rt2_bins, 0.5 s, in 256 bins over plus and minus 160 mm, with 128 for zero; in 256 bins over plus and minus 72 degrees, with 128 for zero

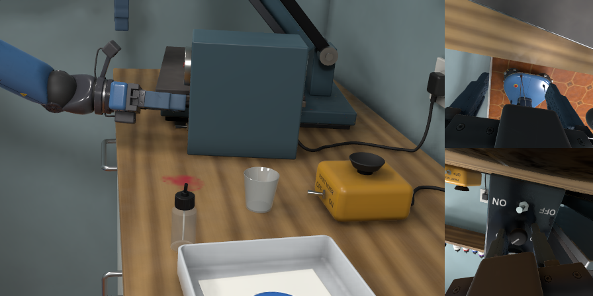R 705 -108 80, 99 -15 -5, 12 92 -37, 39. L 606 200 172, 0 0 -100, 0 -100 0, 94. Camera 572 -1173 430, 19 91 -37, 98 -18 6

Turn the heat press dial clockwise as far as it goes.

0 74 137 131 128 128 128 1 128 128 128 128 128 128 0
